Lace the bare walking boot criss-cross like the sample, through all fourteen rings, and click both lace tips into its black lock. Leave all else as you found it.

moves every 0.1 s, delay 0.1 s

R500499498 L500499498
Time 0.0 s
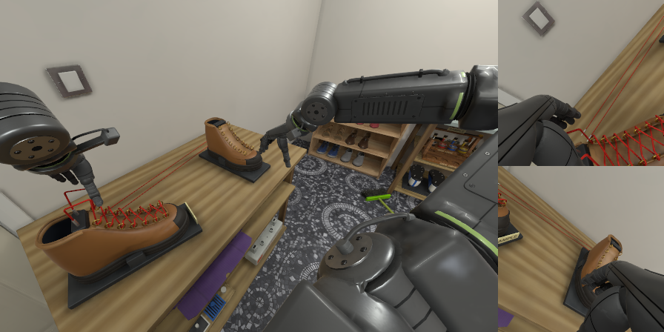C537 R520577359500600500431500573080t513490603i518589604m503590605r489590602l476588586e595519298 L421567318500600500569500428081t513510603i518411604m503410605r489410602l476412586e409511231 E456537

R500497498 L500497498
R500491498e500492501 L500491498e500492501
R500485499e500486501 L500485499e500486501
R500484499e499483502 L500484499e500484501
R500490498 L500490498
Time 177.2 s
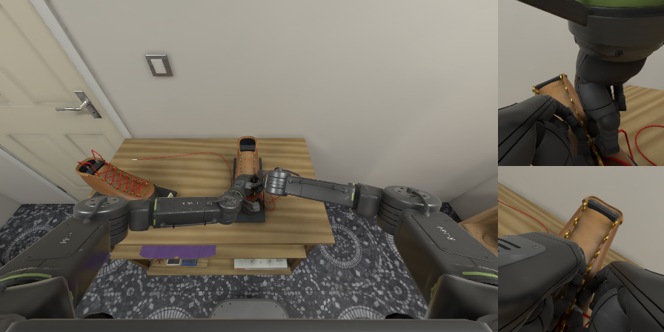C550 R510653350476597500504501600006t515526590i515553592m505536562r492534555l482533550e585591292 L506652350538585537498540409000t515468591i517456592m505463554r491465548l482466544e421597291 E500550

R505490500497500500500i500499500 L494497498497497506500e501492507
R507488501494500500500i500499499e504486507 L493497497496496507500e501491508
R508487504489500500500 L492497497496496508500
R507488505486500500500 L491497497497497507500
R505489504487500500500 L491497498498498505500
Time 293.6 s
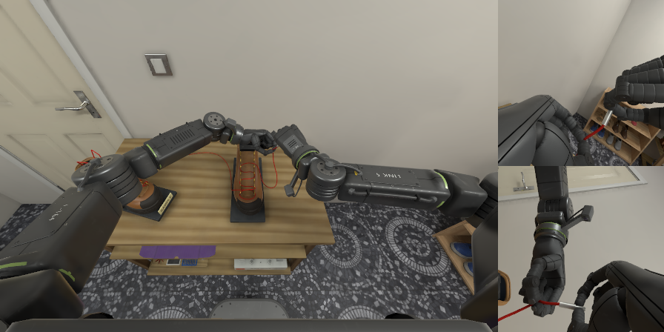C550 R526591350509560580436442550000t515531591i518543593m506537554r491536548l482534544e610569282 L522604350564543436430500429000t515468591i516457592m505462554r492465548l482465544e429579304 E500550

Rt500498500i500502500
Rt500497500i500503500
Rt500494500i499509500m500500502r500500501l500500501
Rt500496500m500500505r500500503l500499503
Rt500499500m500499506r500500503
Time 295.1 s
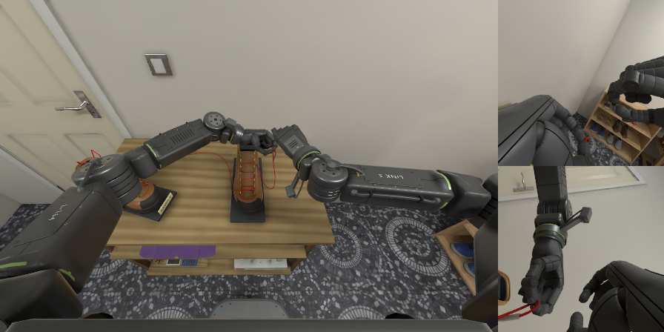C550 R527590349509560580436442550006t514526591i515553592m506536562r491535555l482533549e610568282 L522604350564543436429500429000t515468591i516457592m505462554r492465548l482465544e429579304 E500550

R500499489503498493500r500499501 L499496499510509507500
R496504490504497489500l500499501 L498495499511512509500
R493510492506495485500 L498495499512513510500
R491514492507494483500 L498495498513513510500
R490516493508494482500 L498495498514513510500
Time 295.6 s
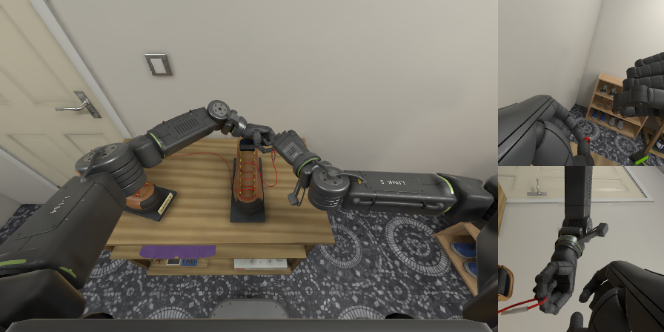C550 R526592345513553584425449543006t514526591i515553592m506536562r491534556l482533550e611568281 L521603350547560436419501441000t515468591i516457592m505462554r492465548l482465544e433573307 E500550

R490516493508494482500e491503508 L499494498514513510500
R490517493508494481500e491502509 L499495498514513511500
R490517493508494481500 L498495498514513511500e513479506
R490517493508494481500 L498495498514514510500e514481505
R490516494508495481500 L498495498513514510500e514480504
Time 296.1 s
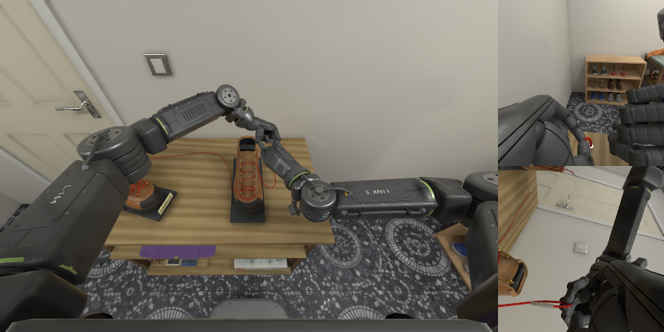C550 R522599342518537591410469530006t514526591i515553592m506536562r491534556l482532550e608570284 L519602350524579444409498459000t515467591i516456592m505462554r492465548l482465544e438565310 E500550

R491515497508495481500 L499496497513514510500e514484503
R492513500507494482500 L499496497514513511500
R493510503507494483500 L499495497514513511500
R494508504506496486500 L498495497513513510500
R496505503504497490500 L498496497512512509500
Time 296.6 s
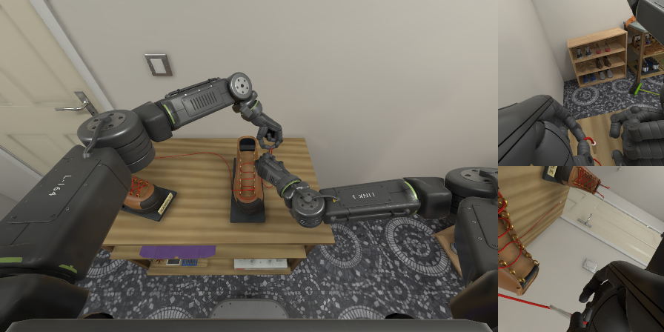C550 R518605343518521596402493520006t514526591i515553592m506536562r491534556l482532550e604571288 L518601350500591459403490478000t515467591i516456592m505462554r492465548l482465544e443557311 E500550

R497503502502498494500 L498497497510510507500
L499498497507507506500
L499498497504504504500
L499499498502502502500
hold
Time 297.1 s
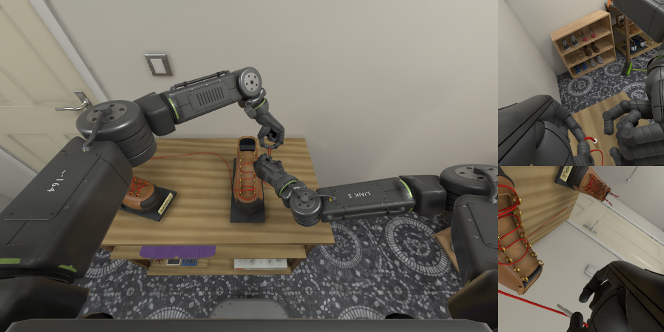C550 R517606344518517597402500518006t514526591i515553592m506536562r491534556l482532550e602571289 L518600350487595471402483488000t515467591i516456592m505462554r492465548l482465544e445553312 E500550

hold
hold
hold
hold
hold
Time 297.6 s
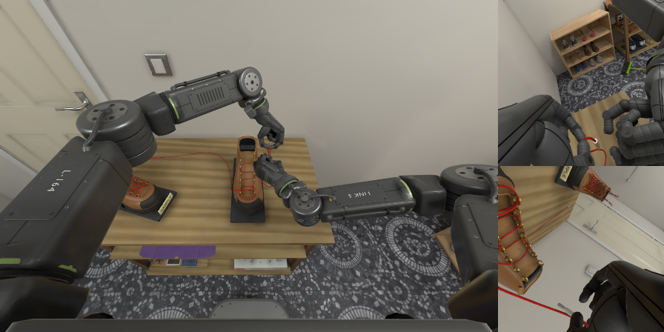C550 R517606344518517597402500518006t514526591i515553592m506536562r491534556l482532550e602571289 L518600350486595472402482488000t515467591i516456592m505462554r492465548l482465544e445553312 E500550

hold
hold
hold
R500499502503500500500
R501499505505500502500
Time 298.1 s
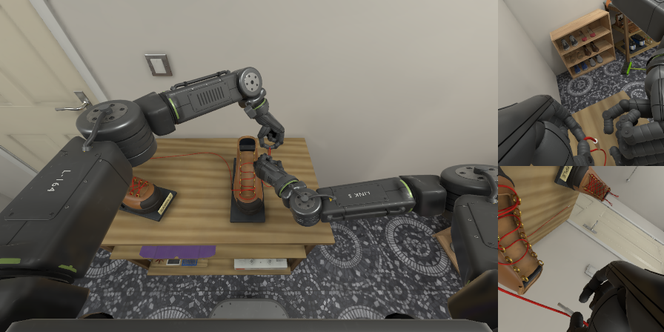C550 R517606344518517597402500518006t514526591i515553592m506536562r491534556l482532550e602571289 L518600350486595472402483488000t515467591i516456592m505462554r492465548l482465544e445553312 E500550

R501498509507500503500
R502498510507500504500
R501498509506500503500
R501498506505499502500
hold
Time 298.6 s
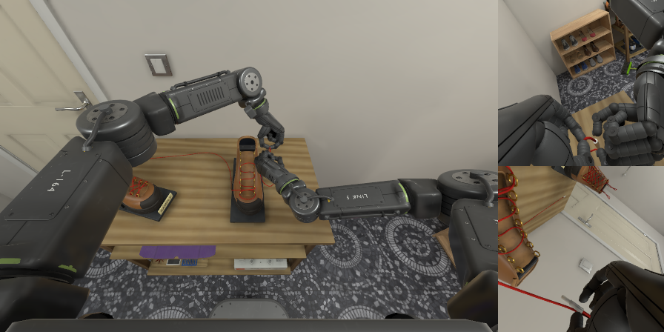C550 R518605348517509598402494518006t514526591i515553592m506536562r491534556l482532550e602573288 L518600350486595472402483488000t515467591i516456592m505462554r492465548l482465544e445553312 E500550

hold
hold
hold
R499500499
hold
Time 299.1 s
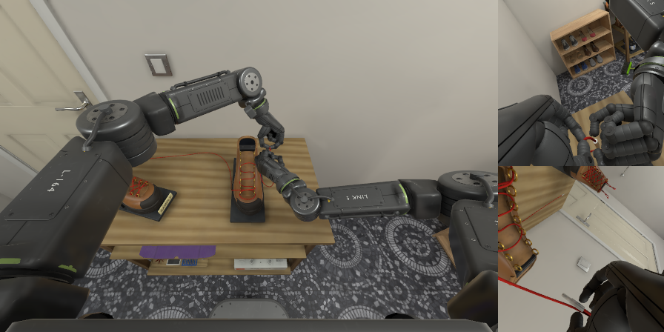C550 R519605349516507598402493517006t514526591i515553592m506536562r491534556l482532550e602574288 L518600350486595472402483488000t515467591i516456592m505462554r492465548l482465544e445553312 E500550

hold
Rt500504500i500495500
hold
Rt500504500i500495500
Rt500503500i501495500
Ri501495500
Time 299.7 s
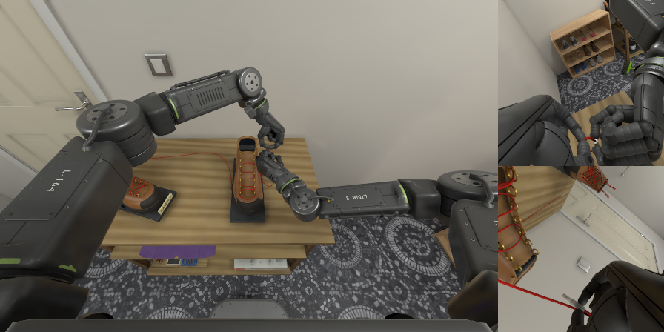C550 R518605349516507598402493517000t514530591i515548592m506536562r491534556l482532550e602574288 L518600350486595472402483488000t515467591i516456592m505462554r492465548l482465544e445553312 E500550

Rt500501500i500497500
Rt500501498i500498498r500500499l500500499
Rt501503497i501497497m500500497r500500497l501500498
hold
Rt501505499i501496499l501500498
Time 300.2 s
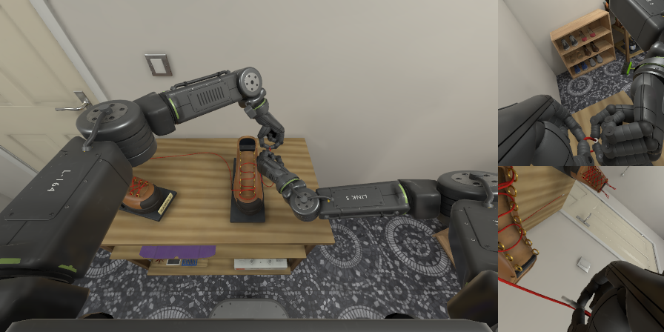C550 R518605349516507598402493517000t515530590i516545591m506537560r491534554l482532549e602574288 L518600350486595472402483488000t515467591i516456592m505462554r492465548l482465544e445553312 E500550

Rm500500497r500500498l500500498
Rr500500498l500500498
Ri500496497m500500497r500500498l500500498
hold
Rm500500498r500501498l500501498 Lt500496498i501505497r500500501l500500501
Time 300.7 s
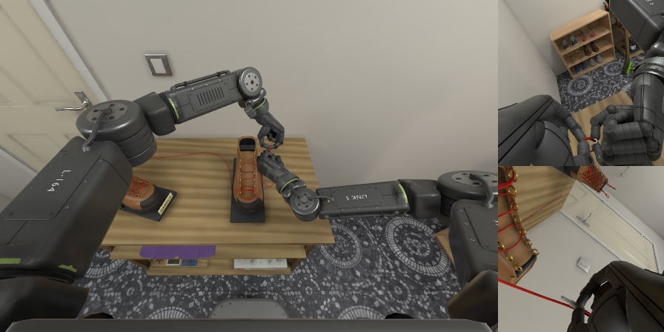C550 R518605349516507598402493517000t515531591i516545592m506537556r492533551l482533546e602574288 L518600350486595472402483488000t515467591i516456592m505462554r492465548l482465544e445553312 E500550

Lt500500498i500499498m500501503r500501502
Lt499505499i499493499r500501505l501501504
Lt500506500i499491500m500501507r500501504l500501503
Ri501496498m500501499r500501499l500501499 Lt500506500i499492500
Lt500503500i499496500r500500502l500500501
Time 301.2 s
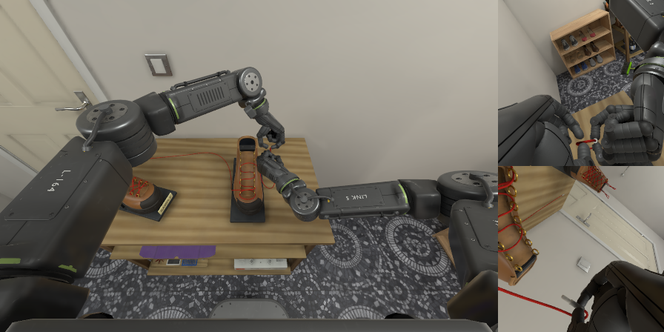C550 R518605349516507598402493517000t515531591i516545591m506537555r492534549l482534544e602574288 L518600350486595472402483488003t515472590i515449592m506464560r492466552l482466547e445553312 E500550

Lt500501500i500499500l500500501
Lr500500502l500500501
Lr500500502l500500501
Ll500500501
hold
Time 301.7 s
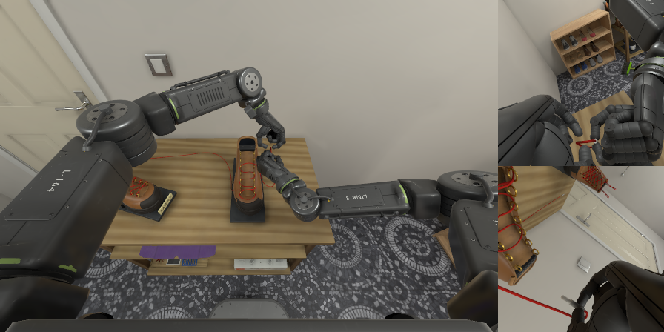C550 R518605349516507598402493517000t515531591i516545592m506538554r492535549l482534544e602574288 L518600350486595472402483488006t515474590i515447592m505464562r492466555l482467549e445553312 E500550

hold
Ll501501501
hold
hold
hold
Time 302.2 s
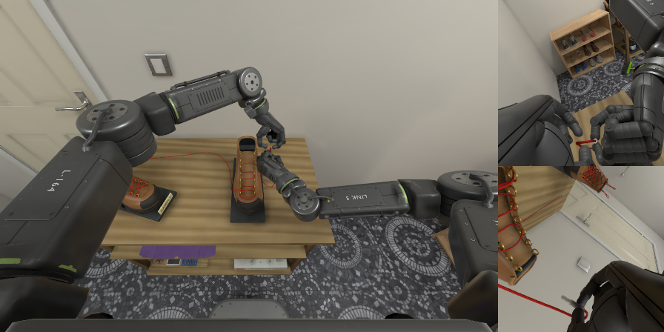C550 R518605349516507598402493517000t515531591i516545592m506538554r492535549l482534544e602574288 L518600350486595472402483488006t515474590i515447592m505464562r492466556l482467550e445553312 E500550

hold
R500500500499501504500 L496495500
R500501501497501507500 L493491503501500500500
R500501503496502511500e499503500 L489489505502498499500
R500501504495502513500 L487490505504495499500
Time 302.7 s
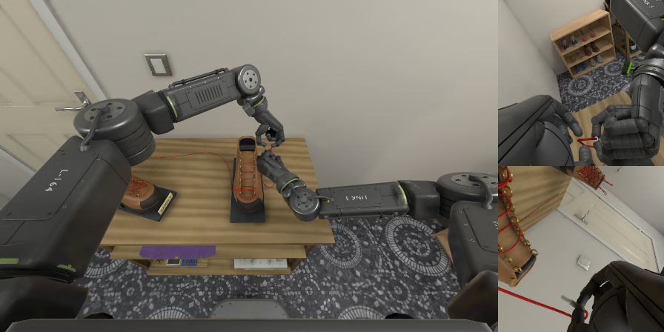C550 R519606349517510598402488518000t515531591i516545592m506538554r492535549l482534544e602575288 L516599351487595472402483488006t515474590i515447592m505464562r492466556l482467550e445553312 E500550

R500502504495502516500 L484493505507491499500
R501502504494501517500 L483498504510488499500
R501502504494502517500 L483502503512485499500e467490494
R502502505493502517500 L483505502514484499500
R501503505493502517500 L483506502514483498500
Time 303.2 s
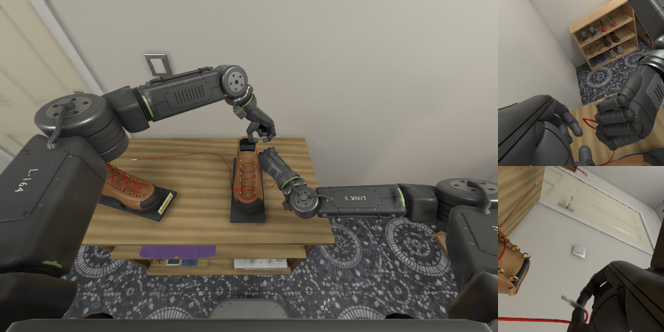C550 R520607352516523596409466523000t515531591i516545592m506538554r492535549l482534544e603577286 L510597354492598484406487470006t515474590i515447592m505464562r492466556l482467550e434550310 E500550

R502503505493502517500 L483507502514483498500
R502503505494502517500e499506498 L483507502514483498500
R502503505494502518500e499505498 L483508502515483498500
R501503505494502518500 L484508502515483498500
R502502505493502518500 L484508502515482498500
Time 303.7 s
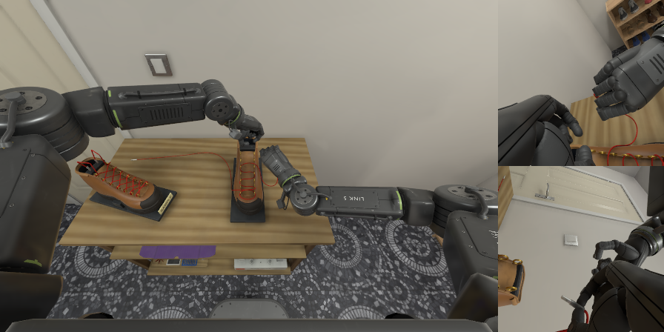C550 R520609354510536593422445530000t515531591i516545592m506538554r492535549l482534544e603580285 L503601356496600505417499444006t515474590i515447592m505464562r492466556l482467550e421545306 E500550

R502502504493502517500 L484507502514482498500
R502503505494502517500 L484508502514482498500
R502503505494502517500 L484508503515483498500
R502503505494502518500 L485508503515483498500
R503503505493502518500 L488509503515484496500
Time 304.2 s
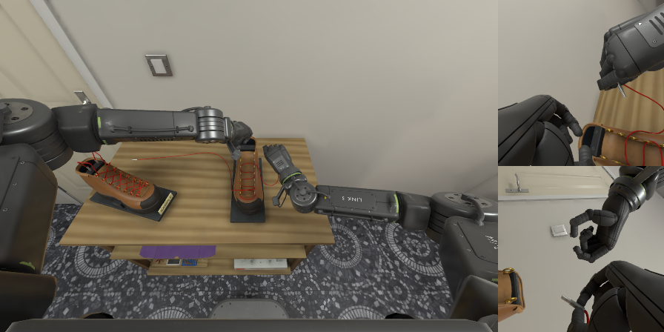C550 R521611357501547588440430539000t515531591i516545592m506538554r492535549l482534544e602584283 L495605359495597526435516426006t515474590i515447592m505464562r492466556l482467550e414548304 E500550

R503503505493502517500e499505498 L491510502515486494500
R503504505493502517500e498504499 L495513501515489491500
R502504506494502517500e498505499 L499515499515492488500
R502505506494502517500e497506499 L503518498515495485500
R502507506493502517500 L505519497516496484500
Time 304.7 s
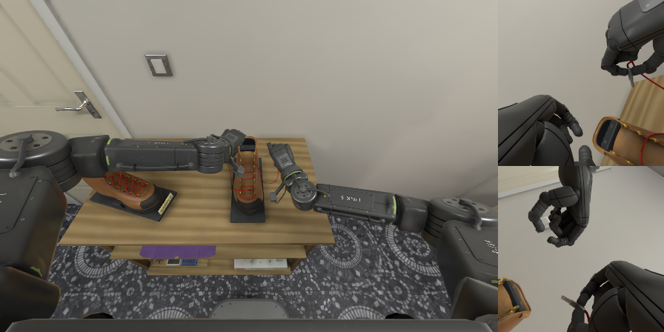C550 R522613360490555583462421548000t515531591i516545592m506538554r492535549l482534544e602586282 L493610360501589546454541421006t515474590i515447592m505464562r492466556l482467550e411561302 E500550

R501511508492503516500 L506520498516497483500
R501516510490503515500 L506520498516497483500
R499522512489504514500 L506520498516497483500e506541487
R499528514487504513500 L507521498516497483500
R497531515487504512500 L507521498516498483500
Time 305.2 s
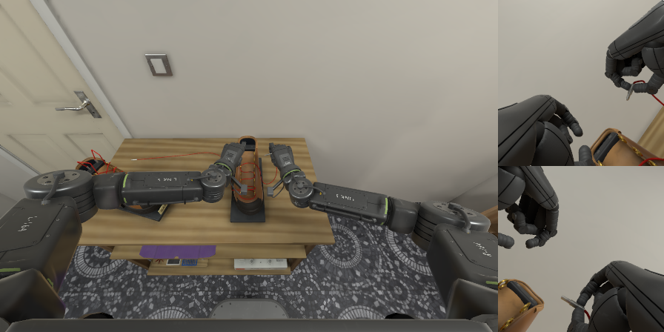C550 R522621365479563575484422561000t515531591i516545592m506538554r492535549l482534544e599590281 L496619360520573565472568432006t515474590i515447592m505464562r492466556l482467550e411580296 E500550

R497532515487504511500e482509507 L507521498515498484500
R495530514488504509500 L507520500514498485500
R494526513489504508500 L508519502513498487500
R493522511491503506500 L508518506510498490500
R491517509494502504500 L508516510506499493500
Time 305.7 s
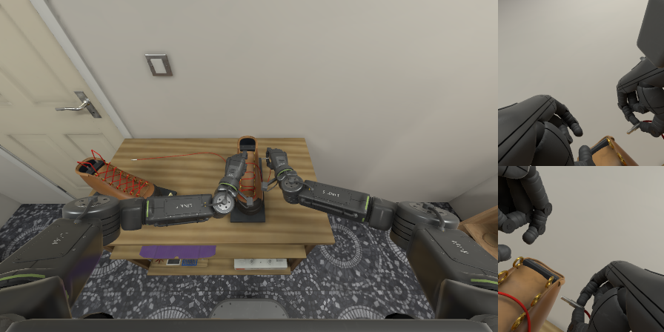C550 R520635371473572564500434575000t515531591i516545592m506538554r492535549l482534544e592595284 L500628362532552580492585448006t515474590i515447592m505464562r492466556l482467550e418595290 E500550

R490511507496501502500 L508514513503499496500
R490507505 L507511514
R492503503 L505508511
R494501501 L504505507
hold
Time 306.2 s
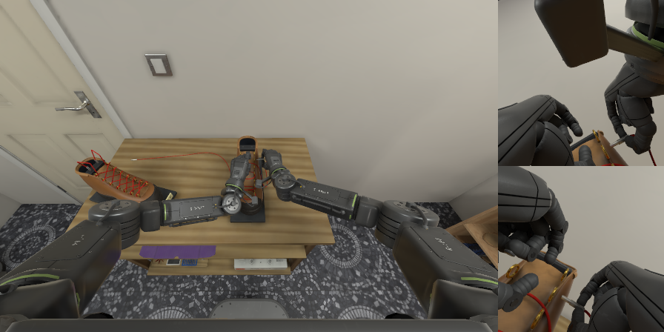C550 R516639374471574561503437578000t515531591i516545592m506538554r492535549l482534544e585597286 L503633367533547582497587451006t515474590i515447592m505464562r492466556l482467550e427600290 E500550

R498499499 L501500500
hold
hold
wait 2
Rt501504498i500497499
hold
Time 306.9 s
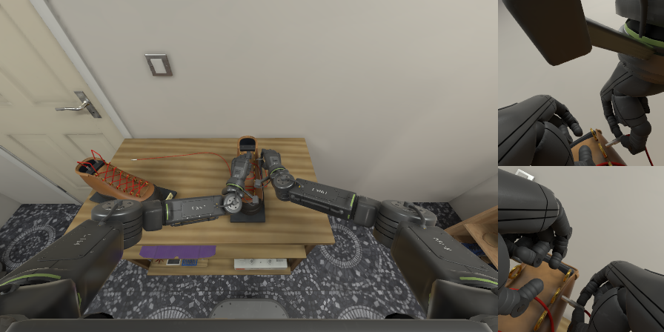C550 R515639374471574561503437578000t515531591i516545592m506538554r492535549l482534544e585597286 L504634368533547582497587451006t515474590i515447592m505464562r492466556l482467550e428600291 E500550

L500499499
hold
hold
R499499498503502499500 L501501500501500500500
R497499497505504497500 L501502502501501500500
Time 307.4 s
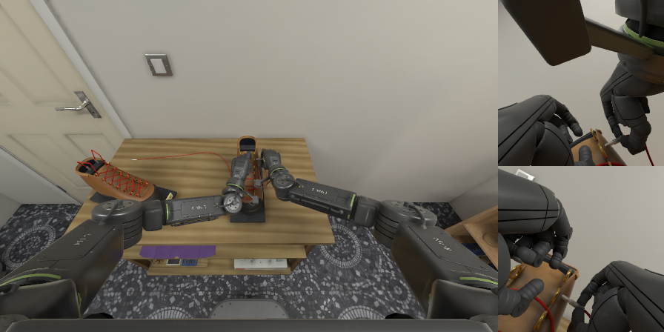C550 R515639374471574561503437578000t515531590i516545592m506538554r492535549l482534544e585597286 L504634368533547582497587451006t515474590i515447592m505464562r492466556l482467550e428600291 E500550

R494499496505505496500 L501503503502501499500
R491498496504505496500 L501503504502502499500
R489498497503503498500e488502504 L502504504502502499500
R489499497 L502504505502502499500
R492499498 L502504505502501499500
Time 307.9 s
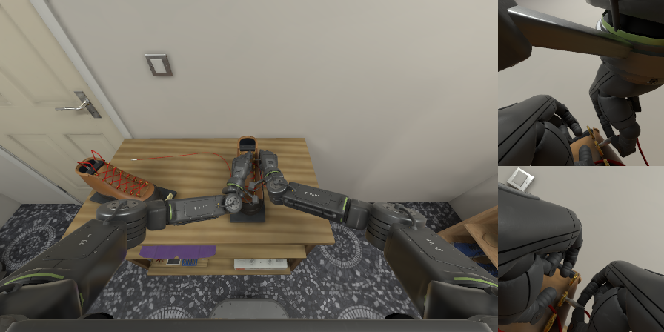C550 R513639374479571567505433574000t515531590i516545592m506538554r492535549l482534544e581600287 L505635370535544582497589454006t515474590i515447592m505464562r492466556l482467550e430601291 E500550

R494499498 L502504505503501499500
L503503504503501499500
R499499499 L502503504502501498500
L502502503
L501502502501501499500
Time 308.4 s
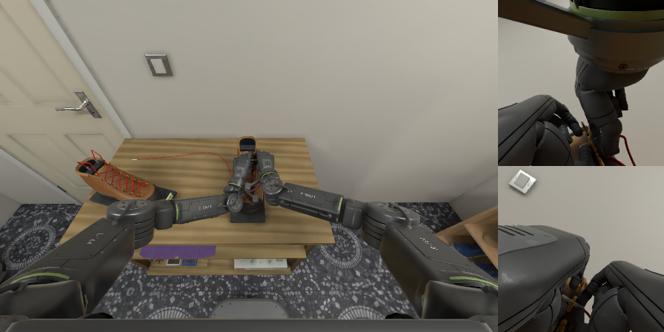C550 R510639373479571567505432573000t515531590i516545592m506538554r492535549l482534544e579600287 L506637372538540583498590457006t515474590i515447592m505464562r492466556l482467550e435602292 E500550

hold
hold
hold
Ri501496497
hold
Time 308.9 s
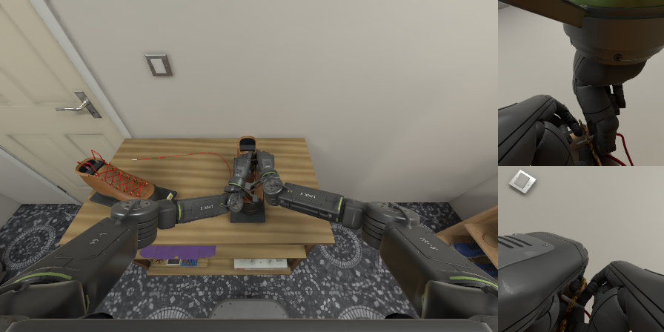C550 R510639373479571567505432573000t515531590i516545592m506538554r492535549l482534544e579600287 L506638373539539583499591458006t515474590i515447592m505464562r492466556l482467550e436602292 E500550

hold
R501498499
hold
hold
hold
